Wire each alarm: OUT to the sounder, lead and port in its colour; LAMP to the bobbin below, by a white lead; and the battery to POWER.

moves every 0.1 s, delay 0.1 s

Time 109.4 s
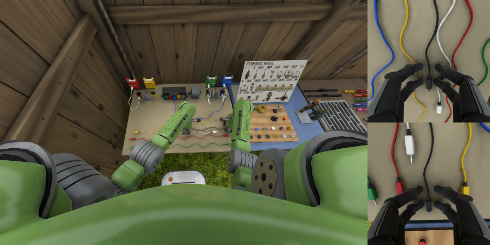C563 R577699340499600501496499600022t518481647i518518647m482519647r482481646e553622267 L503699337500600501503501400022t518519646i518481647m482481647r482519646e465615273

Rt500505500i500495500m500495500r500505500 Lt500495500i500506500m500505500r500496500
Rt500506500m500495500 L499500499r500496500
Rt500506500i500495500m500495500r500505500 Lt500495500i500506500m500505500r500495500
Rt500505500i500495500m500495500r500505500 Lt500495500i500506500m500505500r500495500
Rt500505500i500495500m500495500r500505500 Lt500495500i500506500m500505500
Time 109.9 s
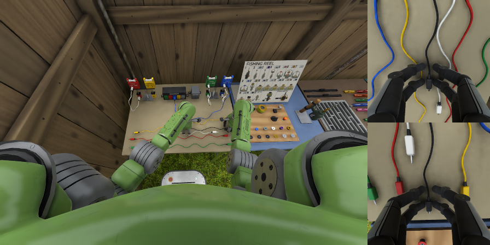C563 R577699340499600501496499600009t518488647i518513647m482514647r482486647e553622267 L503699337500600501503501400010t518513646i518487647m482485647r482515646e465615273

Rt500505500i500495500m500499500r500500499 Lt500495500i500506500m500506500r500495500
Rt500505500i500495500m500500499r500500499 Lt500495500i500506499m500501499r500500499
Rt500506500i500495500 Lt500495500i500506499r500500499
Rt500506500i500494500 Lt500495500i500507499
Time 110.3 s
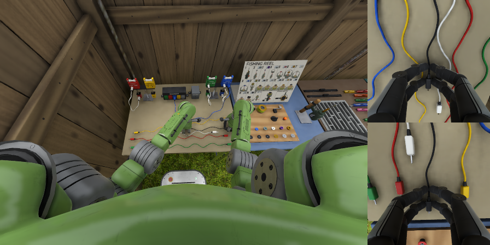C563 R577699340499600501496499600000t518493647i518508647m482513647r482486647e554622267 L503699338500600501503501400000t518508647i518493647m482486647r482513647e465615273

Rt500506499i500493499 Lt500494500
Ri500492499 Lt500493499i500507499r500501500
Rt500519489i500474485m500477489r500523489 Lt500482491i500525486m500523490r500478490
Rt500533477i500456465m500458472r500542472 Lt500468477i500544465m500542472r500458472
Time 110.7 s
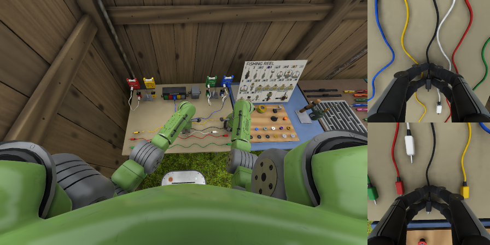C563 R577699340499600501496499600000t518495648i518507649m482514647r482486646e554622267 L503699338500600501503501400000t518506648i518493649m482487646r482514646e465615273

Rt500542464i500447445m500448454r500551455 Lt500459464i500554443m500552453r500448454
Rt500541465 Li500553445m500551454r500449455
Rt500540466r500549456 Lt500461467i500552447m500551455
Rm500450456 Lr500450456
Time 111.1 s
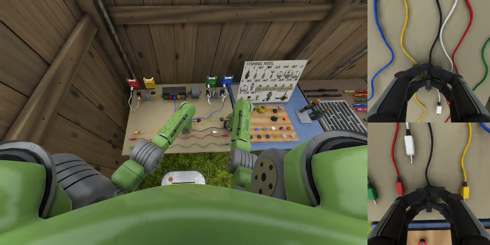C563 R577699340499600501496499600000t518497647i518506648m482511645r482489645e554622267 L503699337500600501503501400000t518503646i518495647m482489645r482511645e465615273

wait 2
R500492499 L499492499
R499483499500499500500e499499499 L499484499501501500500
R496473499500496500500 L499477501501505500500
R491467500500492500500 L499475503500511500500
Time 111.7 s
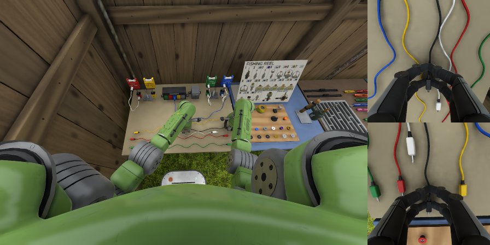C563 R576694340499600501495499600000t518497647i518506648m482511645r482489645e553621266 L503695337500600501502501400000t518503646i518495647m482489645r482511645e464613271

R484462501500485500500 L499480506500518499500
R478462502500479500500 L498489507500523499500
R474467503500475500500 L498494509500526500500
R473472503499472500500 L498497509499528500500
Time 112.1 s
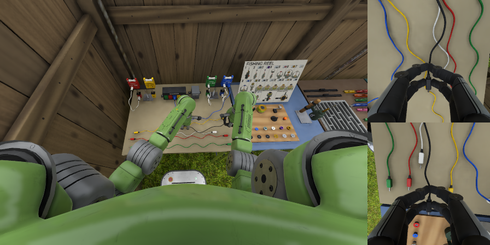C563 R569679341499600501471499596000t518497647i518506648m482511645r482489645e551617265 L502688340502600501474502404000t518503646i518495647m482489645r482511645e464612273

R473476502499471500500 L497498509499528500500
R473479503500471500500 L497499509500528500500
R474479503500472500500 L497499509500528499500
R474479503500472500500 L496499509500528499500
